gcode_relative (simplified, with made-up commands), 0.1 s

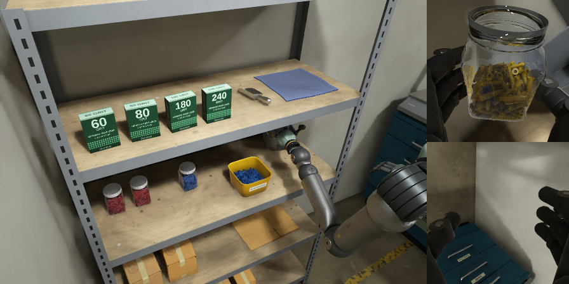R 394 -231 28, 66 0 -75, 74 19 65, 86, tips 0 -53 145, 23 51 146, 0 52 147, -23 52 147. L 759 104 189, 98 -18 1, -11 -65 -75, 62, tips 0 44 145, 23 -36 147, 0 -36 147, -23 -36 147. Camera -202 879 957, 74 -35 -58, -43 -90 0

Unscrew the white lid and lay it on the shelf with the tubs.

T1 G91 G1 X0.0 Y0.0 Z0.0 A0.0 B0.0 C0.0 S86.1
T2 G91 G1 X24.2 Y-2.3 Z-0.7 A2.3 B1.1 C1.5 S47.4
